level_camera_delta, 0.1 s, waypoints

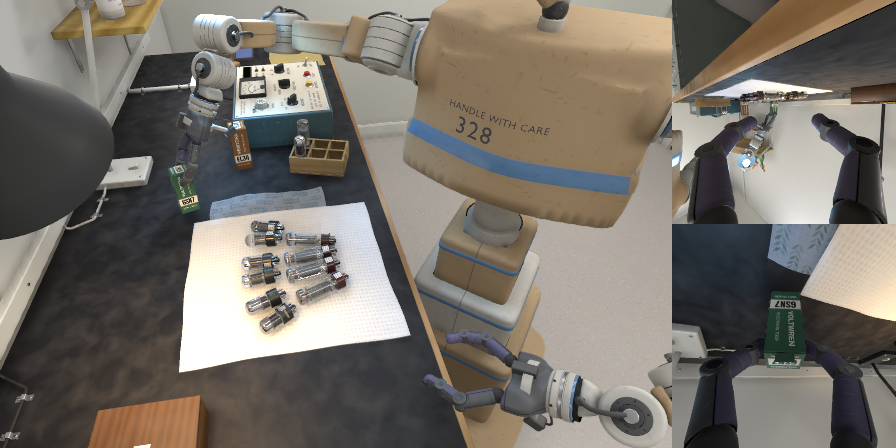R -352 557 771, -41 84 -35, 47 -13 -87, 36, tips 0 -26 146, 0 27 147. L 153 596 339, -79 34 51, -54 0 -84, 64, tips 0 41 146, 0 -40 147. Camera 1468, -1 68 73, 100 2 0

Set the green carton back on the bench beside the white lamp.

R509509554511519502485t500505499i500491498 L500500500500500500500t500500500i500499499
